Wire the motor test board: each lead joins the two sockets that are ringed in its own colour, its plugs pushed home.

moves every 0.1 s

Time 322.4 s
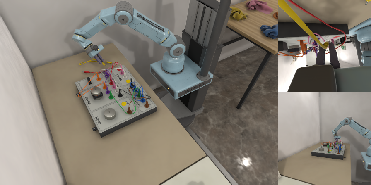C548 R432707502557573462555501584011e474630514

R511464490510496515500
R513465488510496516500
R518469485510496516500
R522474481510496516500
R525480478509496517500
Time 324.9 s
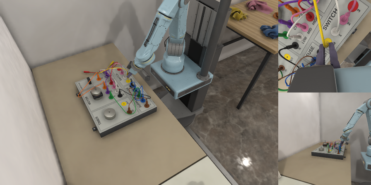C548 R474707470450585515528500596011e540600494

R501506501500500501500
R501507501
R500506500
R500506500
R500507500
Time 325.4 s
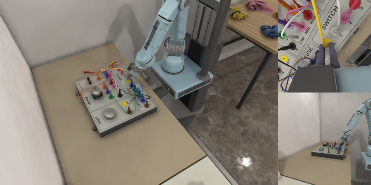C548 R474711470449585515528501596011e539601490

R500511500
R500514500500500499500
R501512500
R501508500
R501506500
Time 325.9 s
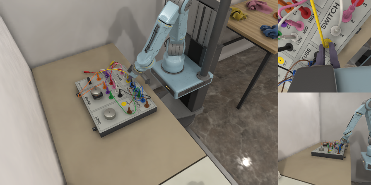C548 R474714470448584515528500596011e539603485

R501502500
R501502501500500499500
hold
hold
R501502500500500499510
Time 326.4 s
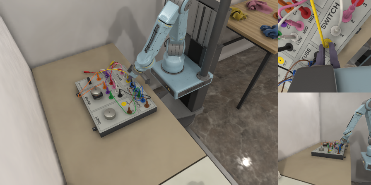C548 R474714470448584515528501596011e539603485

R501502500500500499509
R500501501
hold
hold
hold
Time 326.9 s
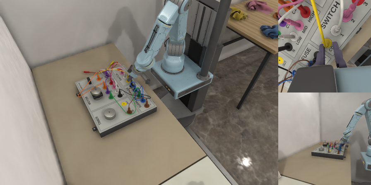C548 R474714470449585515528500596020e539603485

R501496499
R503491498
R506482496499498497500
R507476495498495494507
R504473499498493491500
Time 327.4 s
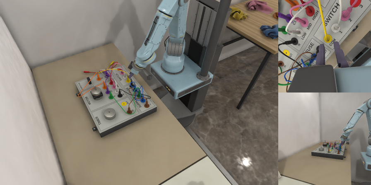C548 R477706469454588511524500597026e539599496

R500474503498491489500
R496475507498491488500
R494477510498491488500e497495529
R492480512499490487500e496497523
R488482517499489486500e495499516
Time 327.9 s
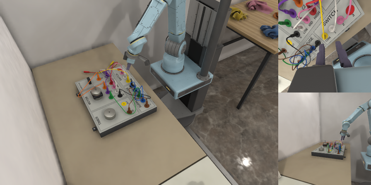C548 R474693473474597502507500600027e538596513

R485485521499489486500e492500509
R483490523500489486500
R482493525501489485500
R483496526502488485500
R483498526502488486500
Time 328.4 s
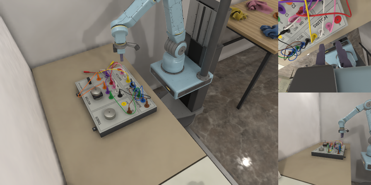C548 R465689486501600500486500599027e531597514

R482499527502489486500
R482500526503489485500
R482501526504489485500
R482503526505489486500
R482505526505489486500
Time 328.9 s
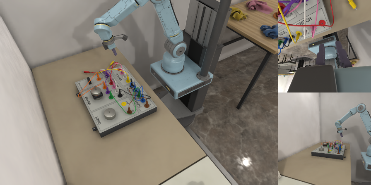C548 R455689501527596510466500594027e514602510

R483508525506489486500
R483511525506488486500
R484514524506488487500
R486518521507489487500
R488522518508489487500
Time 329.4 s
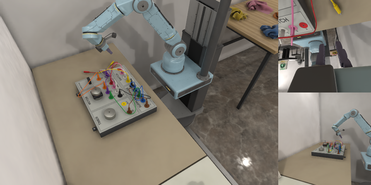C548 R447697513546584528447500585027e495612507

R491526514509489488500
R494528511509489489500
R495529508509489489500
R495530507509489489500
R496530506510489489500
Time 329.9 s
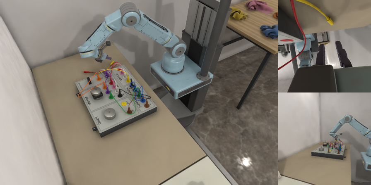C548 R443712518555566552431500572027e480627499

R497529506510490490500
R498524503508491493500
R500516501506494495500
R500508500
R500504500501499499500
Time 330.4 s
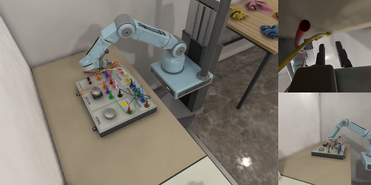C548 R442722519554553565423500564027e473639492

R500501500
hold
hold
hold
R504502505
R507505511
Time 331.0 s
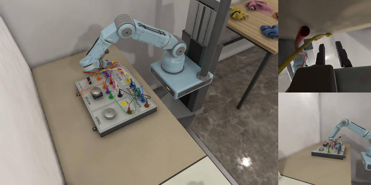C548 R443723520554553565423500564027e473639493

R507509511
R506513507
R504512504
R502508503
hold
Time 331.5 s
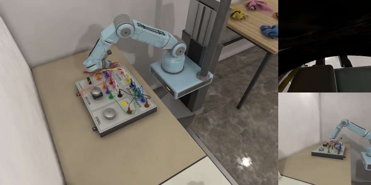C548 R446728524554553565423500564027e472640494

hold
R500500500500500501473
hold
hold
hold
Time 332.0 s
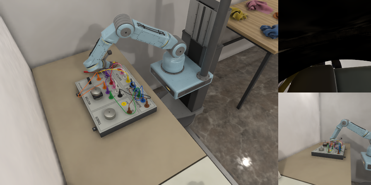C548 R446728524554554565423499564012e472640494

hold
hold
hold
hold
R500494499
R499486498500501500500
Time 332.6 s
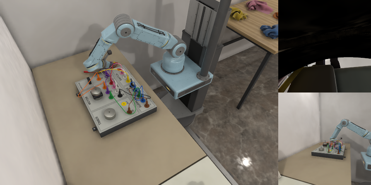C548 R446727524554554565423500564011e472639494

R499473496498503502500
R498461494495505504500
R499454493492507507500
R500452491491510509500
R501454487490511510500
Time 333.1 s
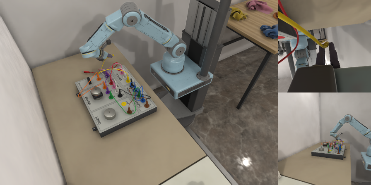C548 R445707521554565553431499572011e483625500

R502456481490511511500
R504464474491511511500
R505472466491511512500
R506479462492511512500
R507483460492511512500
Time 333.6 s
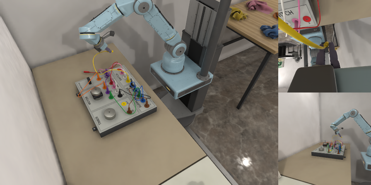C548 R448688505546584529447500585011e497612504

R508487459493511513500
R509490459493511514500
R509492458493511514500
R509493458494511514500
R509495458495511514500
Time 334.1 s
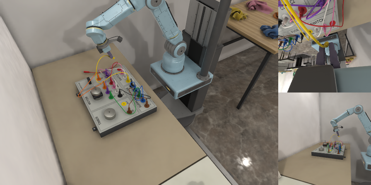C548 R453683483527596510466500594011e510605503

R510496458495511514500
R510498458496511514500
R510498457497511515500
R511499457497511515500
R511500457497511515500
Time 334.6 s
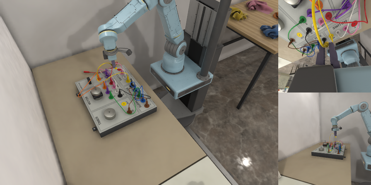C548 R458681460502600500486500599011e522602500

R511503456498511515500
R511505456499511515500
R511507458500511515500
R512512459500511515500
R511521463501511515500
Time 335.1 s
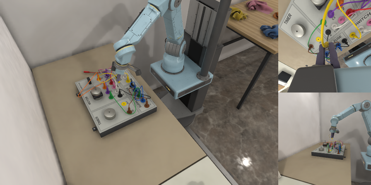C548 R465685437474597502506500600011e529603490

R509529470502511514500
R507536478502511514500
R507540485502511514500e519521458
R505533491502509512500
R503522497502506508500
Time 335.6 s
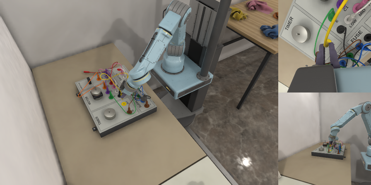C548 R469703425452587513525500597011e537613469

R501512501501503504500
R500506500
R500502500
R500501500
hold
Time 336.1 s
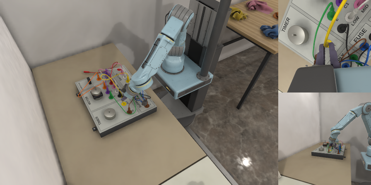C548 R469707425449585515528500596011e539615466

hold
R501502500
R503503500
R502504500501500500500
R501504501
R500505500
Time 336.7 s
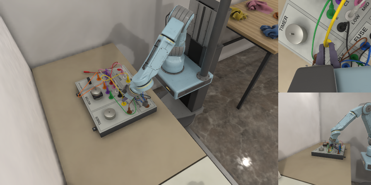C548 R470709425449585516528499596011e539616465

R500505500
R500507500
R500507501
hold
hold
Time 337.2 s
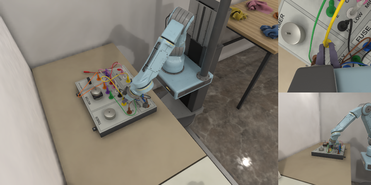C548 R470711425449585515528500596011e539617463

hold
hold
R500508500
R500514500
R501514500500500500500
R500510500499500499500
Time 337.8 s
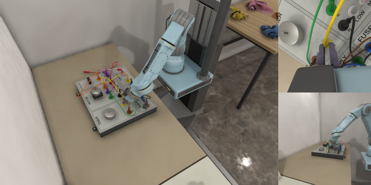C548 R470713425448584515528500596011e540618462

R500508500
R500505500500500498500
R500504500
R500504500500500499500
hold
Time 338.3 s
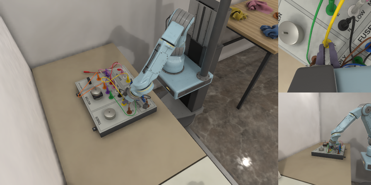C548 R470713425448584515528500596011e539618462

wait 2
R500508500
R500511500
R500515500499500498500
R500518500
hold
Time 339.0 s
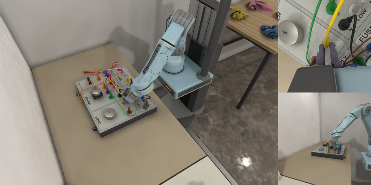C548 R470715425448584514528501596012e539619461

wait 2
R500512500
R500511500
R500508500500500499500
R500504500501500499500
R500503500
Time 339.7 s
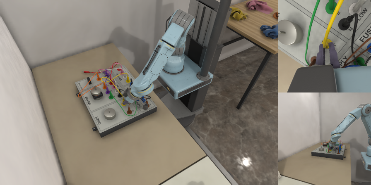C548 R470715425448584515528500596011e539619461

R500503500500500499510
R500503500500500500509
hold
hold
hold
hold
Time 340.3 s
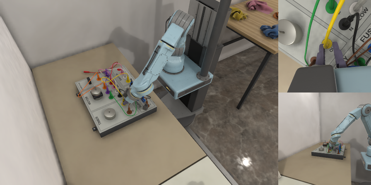C548 R470716425448584515528500596020e539619461

R501497500
R503493498500501499500
R505484496500504498500
R506478495499508498503
R504473498498513496500
